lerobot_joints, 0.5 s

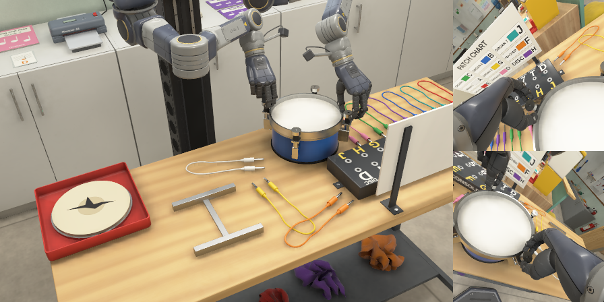R joints -8 92 -94 108 61 -109 127, 348 60 133, 0 0 -100, 97 -25 0, 20, tips 15 29 124, 24 63 125, 7 65 125, -10 43 56, -22 42 51. L joints 54 98 -99 104 63 -58 62, 536 214 134, 0 0 -100, -100 -1 0, 30, tips 15 -24 124, 24 -69 125, 7 -70 125, -10 -40 66, -21 -39 59. Torso joints 596. Base. Camera 1361 -613 866, -71 37 -60, 50 86 -6
{"right_j1.pos": -7.7, "right_j2.pos": 91.5, "right_j3.pos": -94.4, "right_j4.pos": 108.2, "right_j5.pos": 60.8, "right_j6.pos": -108.6, "right_j7.pos": 126.7, "right_grip.pos": 20, "right_thumb_x.pos": 14.8, "right_thumb_y.pos": 29.5, "right_thumb_z.pos": 123.9, "right_index_x.pos": 24.0, "right_index_y.pos": 63.3, "right_index_z.pos": 124.8, "right_middle_x.pos": 6.5, "right_middle_y.pos": 65.0, "right_middle_z.pos": 125.1, "right_ring_x.pos": -9.7, "right_ring_y.pos": 42.6, "right_ring_z.pos": 56.1, "right_little_x.pos": -22.0, "right_little_y.pos": 41.8, "right_little_z.pos": 50.9, "left_j1.pos": 53.5, "left_j2.pos": 97.7, "left_j3.pos": -99.1, "left_j4.pos": 103.6, "left_j5.pos": 62.5, "left_j6.pos": -58.1, "left_j7.pos": 62.2, "left_grip.pos": 32, "left_thumb_x.pos": 15.4, "left_thumb_y.pos": -24.1, "left_thumb_z.pos": 124.1, "left_index_x.pos": 24.1, "left_index_y.pos": -68.9, "left_index_z.pos": 125.2, "left_middle_x.pos": 6.6, "left_middle_y.pos": -69.8, "left_middle_z.pos": 125.1, "left_ring_x.pos": -9.9, "left_ring_y.pos": -40.3, "left_ring_z.pos": 66.2, "left_little_x.pos": -21.0, "left_little_y.pos": -39.3, "left_little_z.pos": 59.2, "t1.pos": 596.0, "forward.pos": 0.0, "left.pos": 0.0, "turn_left.pos": 0.0}

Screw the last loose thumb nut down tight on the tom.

{"right_j1.pos": -10.0, "right_j2.pos": 93.7, "right_j3.pos": -96.3, "right_j4.pos": 105.6, "right_j5.pos": 65.4, "right_j6.pos": -109.6, "right_j7.pos": 133.4, "right_grip.pos": 4, "right_thumb_x.pos": 15.2, "right_thumb_y.pos": 43.6, "right_thumb_z.pos": 119.9, "right_index_x.pos": 23.6, "right_index_y.pos": 60.6, "right_index_z.pos": 124.1, "right_middle_x.pos": 5.5, "right_middle_y.pos": 58.0, "right_middle_z.pos": 122.1, "right_ring_x.pos": -9.9, "right_ring_y.pos": 42.1, "right_ring_z.pos": 55.8, "right_little_x.pos": -21.6, "right_little_y.pos": 41.3, "right_little_z.pos": 51.4, "left_j1.pos": 34.1, "left_j2.pos": 97.4, "left_j3.pos": -100.0, "left_j4.pos": 94.0, "left_j5.pos": 62.1, "left_j6.pos": -93.7, "left_j7.pos": 112.7, "left_grip.pos": 31, "left_thumb_x.pos": 15.8, "left_thumb_y.pos": -23.7, "left_thumb_z.pos": 124.2, "left_index_x.pos": 24.0, "left_index_y.pos": -69.0, "left_index_z.pos": 125.1, "left_middle_x.pos": 6.7, "left_middle_y.pos": -69.8, "left_middle_z.pos": 125.0, "left_ring_x.pos": -9.9, "left_ring_y.pos": -40.3, "left_ring_z.pos": 65.7, "left_little_x.pos": -20.8, "left_little_y.pos": -39.6, "left_little_z.pos": 58.9, "t1.pos": 597.1, "forward.pos": 0.0, "left.pos": 0.0, "turn_left.pos": 0.0}
